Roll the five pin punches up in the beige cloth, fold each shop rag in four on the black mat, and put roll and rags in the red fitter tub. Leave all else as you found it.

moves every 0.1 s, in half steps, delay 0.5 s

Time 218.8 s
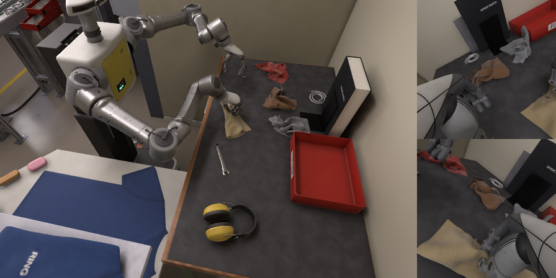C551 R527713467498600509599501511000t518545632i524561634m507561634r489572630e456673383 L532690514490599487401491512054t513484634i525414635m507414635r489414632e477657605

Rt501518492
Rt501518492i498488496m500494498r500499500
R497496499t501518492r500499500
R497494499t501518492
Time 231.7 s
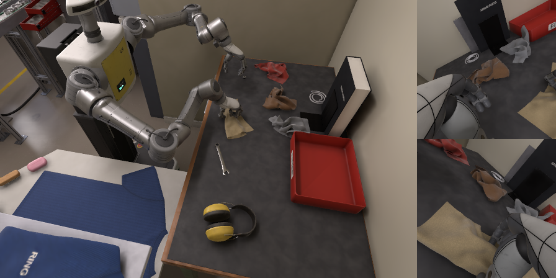C551 R527721463499600500599501511030t514519623i516583625m507547575r490544566e456675383 L532690514490599487401491512054t513484634i525414635m507414635r489414632e477657605

Rt500504499
R497498499
Rt500504500
Rt500505499i501494498
Rt500506499i501493498m500500499r500500499
Rt500506500i501494499
Rt499502502i500498502m500500501r500500501
Rt499497503i500504504m500500505r500499504
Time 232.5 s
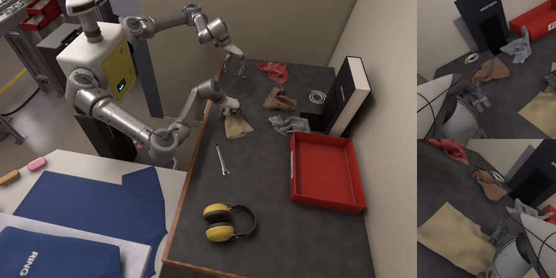C551 R527721464499600500599501511029t515520623i517582625m507547575r490544566e456675384 L532690514490599487401491512054t513484634i525414635m507414635r489414632e477657605

Rt498493505i499506505m500500506r500499506
Rt499493503i500506504
Rt499494502i500506503
Ri500506502
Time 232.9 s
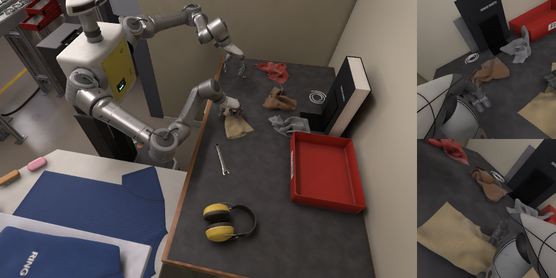C551 R527721464499600500599501511028t515520623i517582624m507547574r490544566e456675384 L532690514490599487401491512054t513484634i525414635m507414635r489414632e477657605

Ri500506501
Rt500501500
Ri500505501
hold
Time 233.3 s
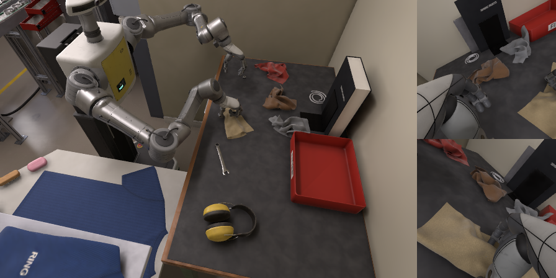C551 R527720464499600500599501511037t513513628i516586629m507547580r490543571e456675384 L532690514490599487401491512054t513484634i525414635m507414635r489414632e477657605

hold
R498504496
R498500496
R499492498i500503500
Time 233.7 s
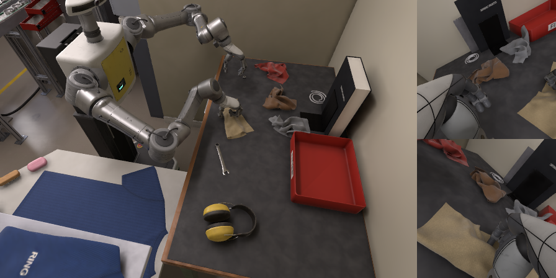C551 R527720464500600500599500511040t513512628i516589630m507547580r490543572e456675384 L532690514490599487401491512054t513484634i525414635m507414635r489414632e477657605

R499482498500498500500t500498502i500505502
R498474501t499495506i500505505
R496472502503500501500t498494505
R497474503505500502500t499494503i500504503
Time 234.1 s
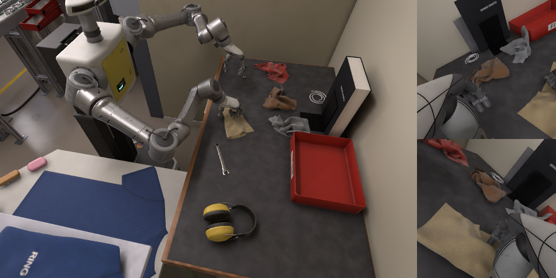C551 R527720464500600500599500511039t513513628i516589630m507547580r490543572e456675383 L532690514490599487401491512054t513484634i525414635m507414635r489414632e477657605

R497476503507500501500i500502501
R497476503509500500500t499497500
R497478503509500500500
R496482502
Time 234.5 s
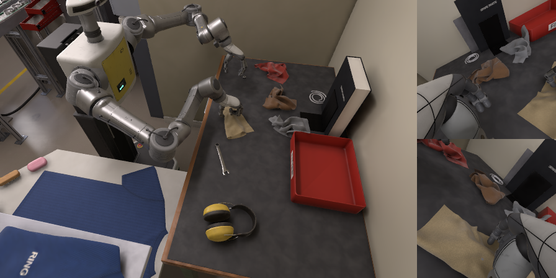C551 R527715464499600501599501512048t512508633i516597635m507547580r490543572e456672383 L532690514490599487401491512054t513484634i525414635m507414635r489414632e477657605

R496486502504500500500
R498492501
hold
hold
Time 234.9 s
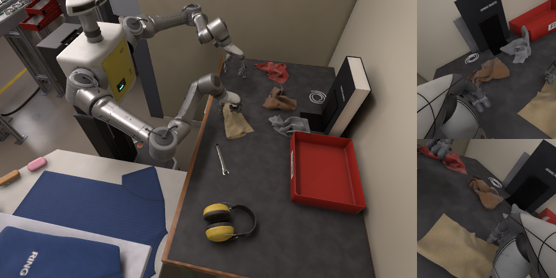C551 R527711465499600506599501512052t511504633i516599636m507547580r490543572e456671382 L532690514490599487401491512054t513484634i525414635m507414635r489414632e477657605

hold
Rt500499500m500500501
Rt499496501i502504501m499501513r500499505
Rt499492501i505508500m498511534r499502528
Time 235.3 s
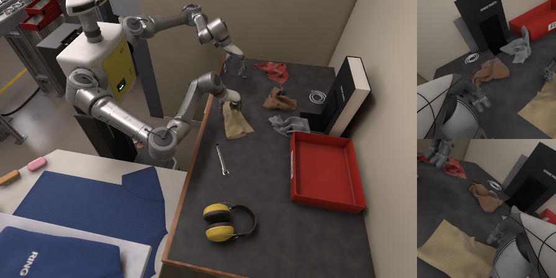C551 R527709466498600508599501512053t511504633i516599636m507547580r490543572e456671382 L532690514490599487401491512054t513484634i525414635m507414635r489414632e477657605

Rt498489500i506510500m499541550r498523552
Rt499491499i507509499m500562541r496562553
Rt499494499m502554521r500562532
Rm502526503
Rm501510500r502517498
Rm500504500r501510499
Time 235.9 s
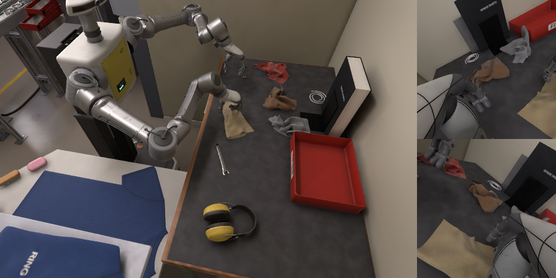C551 R527709466498600508599501512070t510495634i520606636m505557614r489544600e456671382 L532690514490599487401491512054t513484634i525414635m507414635r489414632e477657605

Rt501506501i500499500m500497500r500498499 L500496500
Rt501509501i500495500m500491500r500491500 L504494500
R497500497t502512501i500493500m500488500r500489500 L510490502501502497500
R495502498t502511500i500495499m500489500r500491500 L515486504502504495500
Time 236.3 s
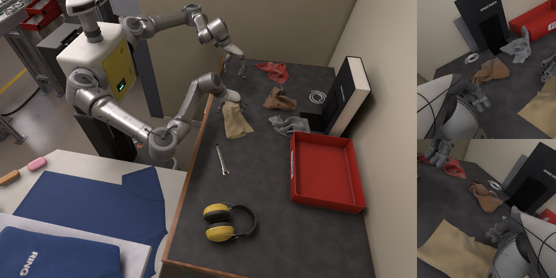C551 R527709466498600508599501512104t509490633i525610636m507609635r488606632e456671382 L532690514490599487401491512054t513484634i525414635m507414635r489414632e477657605

R495504498t502510500m500489500r500495500 L523482507504504494500
R495506498t501504500i500496499m500495500r500495500 L528478509504504494500
R497506499t501504500i500493499m500495500r500495500 L531476510504504494500
R497506499t500501500i500502500m500499500 L533476509504504494500
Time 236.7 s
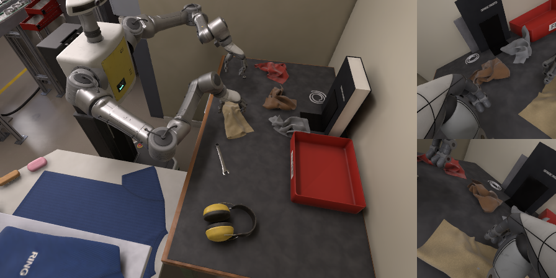C551 R527709466498600508599500512089t510499634i525603637m507603635r489602631e456671382 L534689515490599487401492513054t513484634i525414635m507414635r489414632e477656605

R496506500t500507500i500500501m500497500 L533478509504504494500
R495506498t500501500i500498500m500499500 L535480508503506492500
R497504497t500501500i500496500 L536482508503506492500
R497504499i500494499 L536486508502508490500
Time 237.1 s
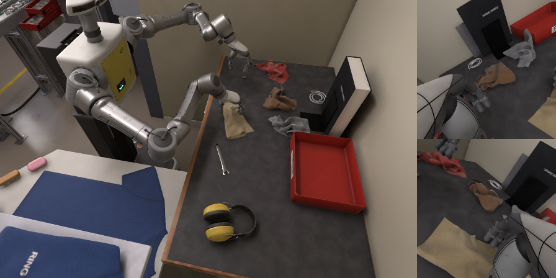C551 R527711466498600508599500512072t511507634i525597636m507594635r489595631e456672382 L540685517494599490401496516054t513484634i525414635m507414635r489414632e478654604

R497506499t500506500i500502500m500498500 L537490505501510488500
R497506499t500500499i500501500m500500499 L537494503503510488500
R499506498t500499500i500499500m500501500 L538496502503510488500
R497506499i500496500m500501500 L538496502501512488500
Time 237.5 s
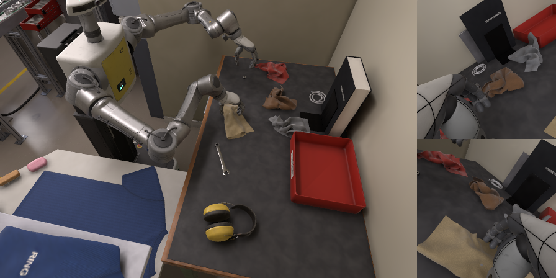C551 R526712466498600508599501512067t512510634i525595636m507592635r489593631e455673382 L549681519498600493402499520054t513484634i525414635m507414635r489414632e479653603

R497506499 L536498501502512490500
R497504499 L529498502500508491500
R497504497 L522498501500506491500
L515498500501506493500
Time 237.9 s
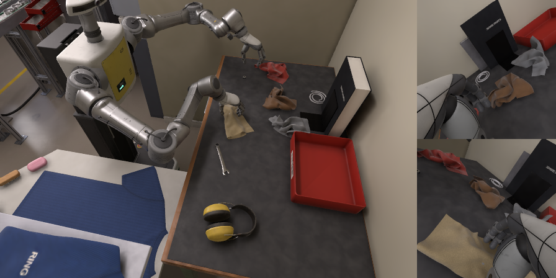C551 R526714466499600508599500512065t512512634i525595636m507591635r489593631e455674382 L558680521506600495404507528054t513484634i525414635m507414635r489414632e480653601

R497500499 L508498498
hold
hold
hold
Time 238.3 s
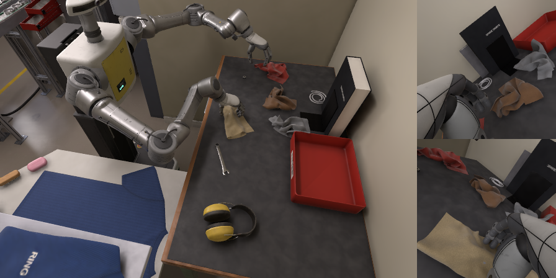C551 R526716466498600508599501512066t512510634i525592636m507592635r489593631e455675382 L566680521511599495407512535054t513484634i525414635m507414635r489414632e481655600

R497500499
R497502499
R497504499
R497506499
R497506499
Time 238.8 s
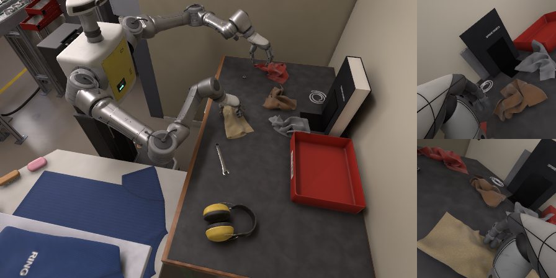C551 R526716466498600508599501512066t512510634i525592636m507592635r489593631e455675382 L567680521513599495408514536054t513484634i525414635m507414635r489414632e481655600

R499506498
R498504496e500500500
Re502494499
R497500499
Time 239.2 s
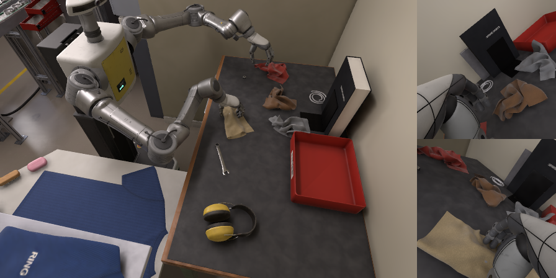C551 R526717466498600508599501512066t512510634i525592636m507592635r489593631e455676382 L567680521513599495408514536054t513484634i525414635m507414635r489414632e481655600

hold
hold
Rt501503500i500498499m500497500r500497500
Ri500500499m500499500r500494500
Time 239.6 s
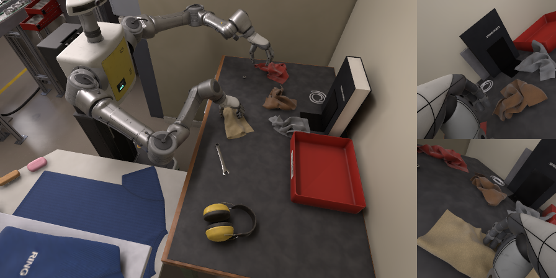C551 R526718466499600508599500512066t512510634i525592636m507592635r489593631e455676382 L567680521513599495408514536054t513484634i525414635m507414635r489414632e481655600

Rt500508500i500497500m500498500
Rt500501500r500499500
Rt500503500i500496500r500498500
Rt500500499i500499500r500499500
Rt500501500i500497500m500496501
Rt500505500i500497500m500498500r500496500
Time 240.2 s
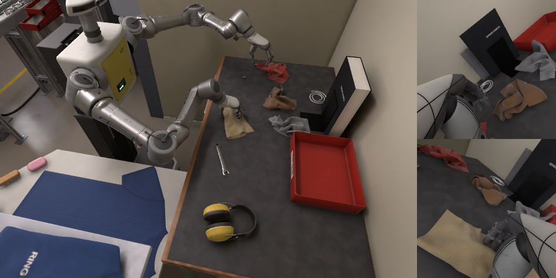C551 R527718466499600508599500512062t512512634i525591635m507590635r489589631e455676382 L567680521513599495408514536054t513484634i525414635m507414635r489414632e481655600

Rt500510500i500494500m500497500
Rt501514498i500493499m500496499r500496500
Rt501513498i500492499m500495500r500496500
Rt501511498
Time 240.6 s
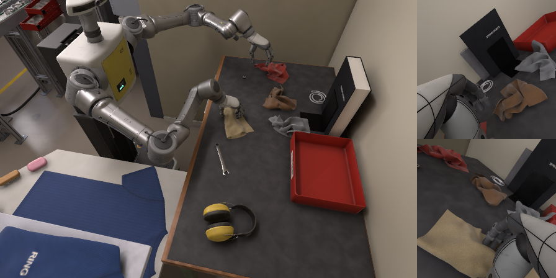C551 R527718466499600508599500512057t513515634i524588635m507589635r489587631e455676382 L567680521513599495408514536054t513484634i525414635m507414635r489414632e481655600

Rt500505500i500495500r500495500
Rt500505500m500498500
Rt500506500
Rt500507499m500498500r500495499
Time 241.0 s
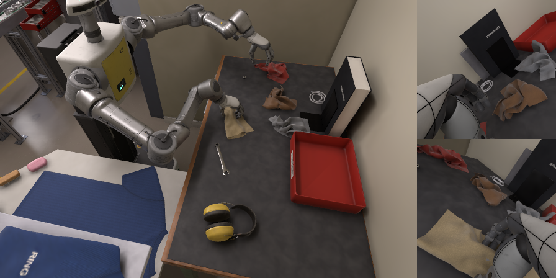C551 R526718466499600508599500512048t514521634i525584635m507585635r489584632e455676382 L567680521513599495408514536054t513484634i525414635m507414635r489414632e481655600

Rt500508499i500495500
Rt500508499
Rt500508499m500498500r500498500
Rt501508499
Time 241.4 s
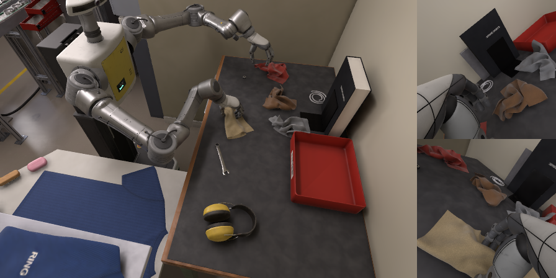C551 R527718466499600508599500512047t514520634i525583635m507584635r489583632e455676382 L567680521513599495408514536054t513484634i525414635m507414635r489414632e481655600

Rt501508499m500497500
Rt501508499
Rt501508499
Rt501508499
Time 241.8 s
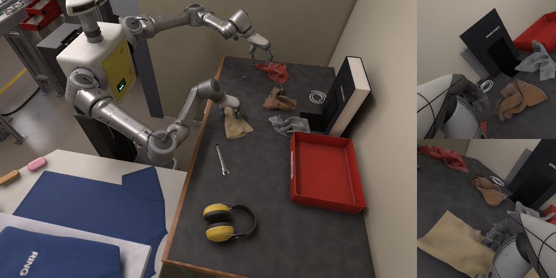C551 R527718466499600508599500512047t514520634i525583636m507584635r489582632e455676382 L567680521513599495408514536054t513484634i525414635m507414635r489414632e481655600

Rt501508499
R496502500t501508499
R497502503500498500500t501508499
R498504510500494500500t501508499m500497499
R498502514501492502500t501508499
R498502521501490502500t501508499i499495499
R499502527500488500500t501508499r500498499
R498502529500488500500t501508499
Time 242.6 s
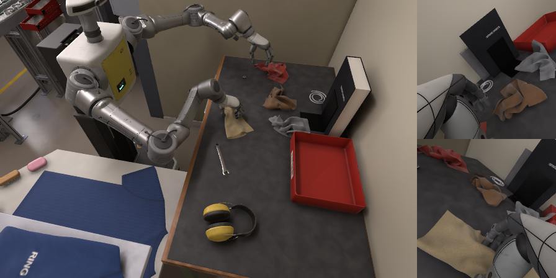C551 R527718466499600508599500512047t514520634i525583636m507584636r489582632e455676382 L567680521513599495408514536054t513484634i525414635m507414635r489414632e481655600

R499502527500488500500t501508499
R499502527502486499500t501508499
R498502529502486499500t501509499
R498502529500488500500t501509499
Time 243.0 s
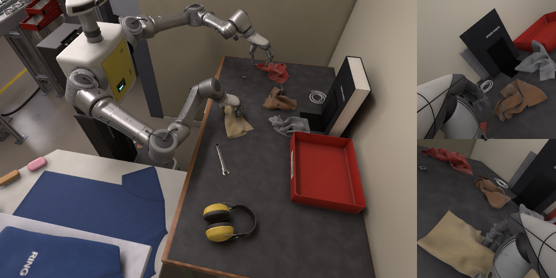C551 R527718469498600508598501519046t514520634i525582636m507583635r489581632e456675384 L567680521513599495408514536054t513484634i525414635m507414635r489414632e481655600

R497502528500488500500t501509499
R497502528502486499500t501509499
R496502526502486499500t501508499
R496502526500486500500t501509499
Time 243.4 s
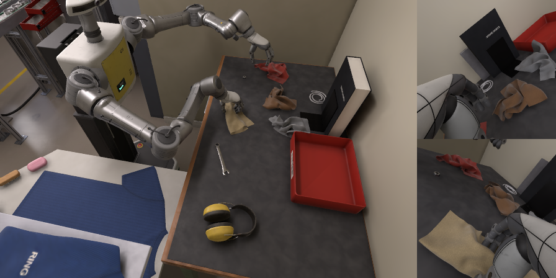C551 R527718475497600508596500528046t514520634i524582635m507582635r489580631e458675388 L567680521513599495408514536054t513484634i525414635m507414635r489414632e481655600

R495502527500484500500t501509499
R495502527500484500500t501509499
R495502527502484499500t501508499
R495502527502484499500t501508499
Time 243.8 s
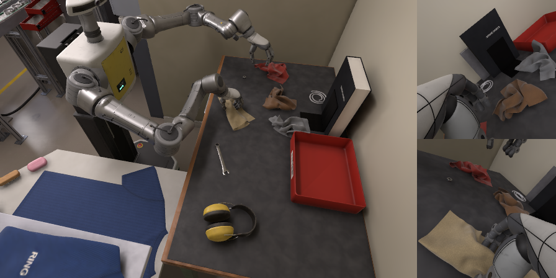C551 R527718481497600508593500537046t514520634i524582635m507582635r489580631e460674391 L567680521513599495408514536054t513484634i525414635m507414635r489414632e481655600

R495502527500484500500t501509499e510490517
R495502528501484502500t501509499
R494502529503484501500t501509499
R494502525502486499500t501508499
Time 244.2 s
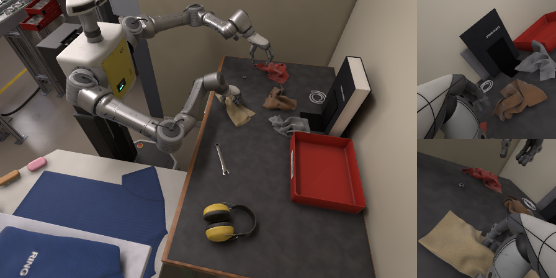C551 R527718487496600507588501547046t514520634i524582635m507582635r489580631e462673394 L567680521513599495408514536054t513484634i525414635m507414635r489414632e481655600

R495502522500486500500t501508499
R495502518500490500500t501508499
R495504513500492500500t501508499
Rt501508499
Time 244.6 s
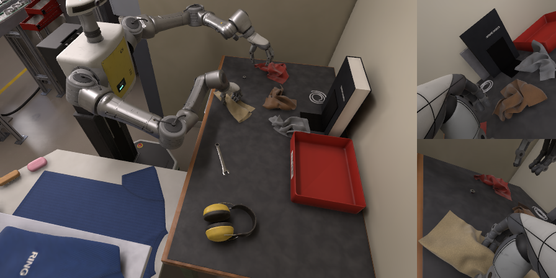C551 R527718493494600507582501557046t514520634i524582635m507582635r489580631e464671398 L567680521513599495408514536054t513484634i525414635m507414635r489414632e481655600

R496502502t501509499
Rt501509499
Rt501508499
Rt501508499
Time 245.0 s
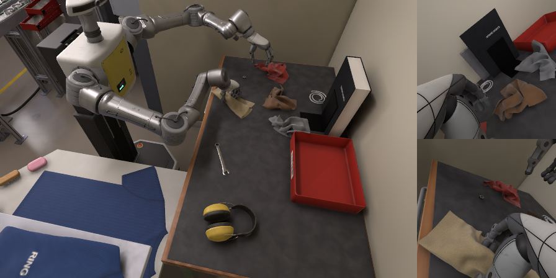C551 R526718497494600506577501564046t514520634i524582635m507582635r489580631e465670400 L567680521513599495408514536054t513484634i525414635m507414635r489414632e481655600

R496504502502498499500t501508499
R495504502502496499500t501509499
R493502503500494500500t501509499
R492502506500490500500t501508499
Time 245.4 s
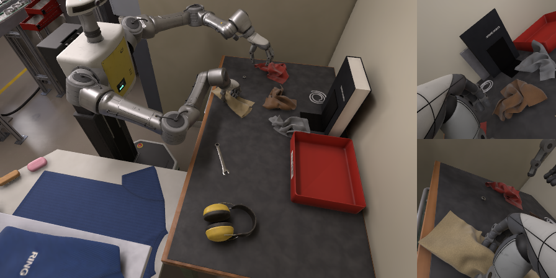C551 R526718497494600506576501565046t514520634i524582635m507582635r489580631e465670401 L567680521513599495408514536054t513484634i525414635m507414635r489414632e481655600

R490504507500488500500t501508499
R488502508500486500500t501508499
R487502510501484502500t501508499
R487502510501482502500t501508499
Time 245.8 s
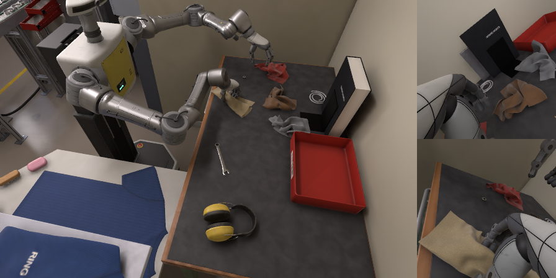C551 R526718498494600506575500566046t514520634i524582635m507582635r489580631e465670401 L567680521513599495408514536054t513484634i525414635m507414635r489414632e481655600

R487502510500482500500t501508499
R489502509500484500500t501508499
R488502508500484500500t501508499
R486502508500484500500t501508499
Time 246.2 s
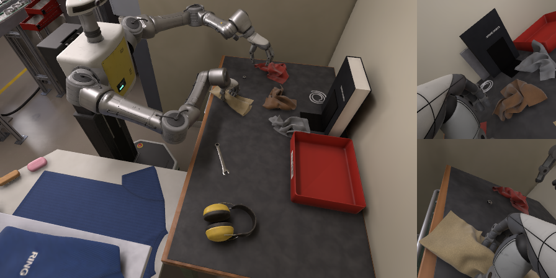C551 R524718500493600506568500574046t514520634i524582635m507582635r489580631e466669401 L567680521513599495408514536054t513484634i525414635m507414635r489414632e481655600

R486502508500482500500t501508499
R486502508501482502500t501508499
R484502507501484502500t501508499
R484502507502484499500t501508499e503494507
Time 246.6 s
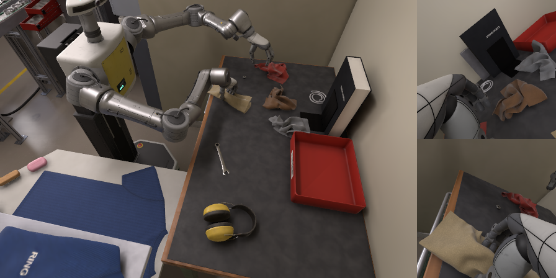C551 R523718502493600504558501581046t514520634i524582635m507582635r489580631e466667402 L567680521513599495408514536054t513484634i525414635m507414635r489414632e481655600

R484502507500484500500t501508499
R485502505500484500500t501508499
R485502505500482500500t501508499 L497498499
R485502505500482500500t501508499
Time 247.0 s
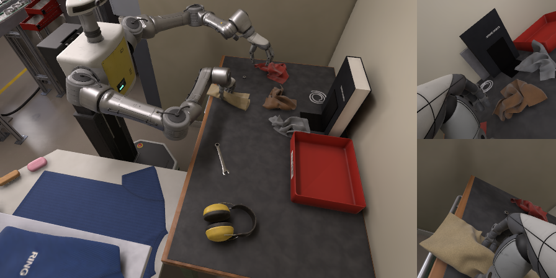C551 R520718504492600504548501588046t514520634i524582635m507582635r489580631e467667404 L567680521513599495408514536054t513484634i525414635m507414635r489414632e481655600

R481502506501484502500t501508499
R477502506501488502500t501508499
R474502505500492500500t501508499
R472502506500494500500t501508499
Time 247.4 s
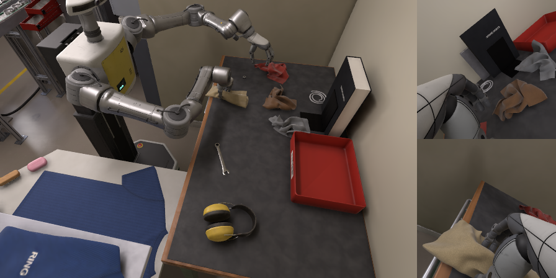C551 R518718505492600503537500593046t514520634i524582635m507582635r489580631e468665405 L567680521513599495408514536054t513484634i525414635m507414635r489414632e481655600

R474502505500496500500t501508499
R476502505500496500500t501508499
R481502502t501508499
R485502500t501508499
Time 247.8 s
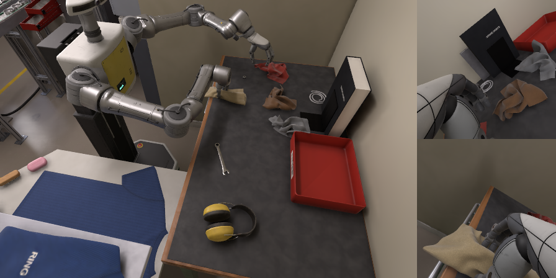C551 R514718506492600502528500596046t514520634i524582635m507582635r489580631e468665405 L567680521513599495408514536054t513484634i525414635m507414635r489414632e481655600

R489502501t501508499
Rt501508499
Rt501508499
Rt501508499
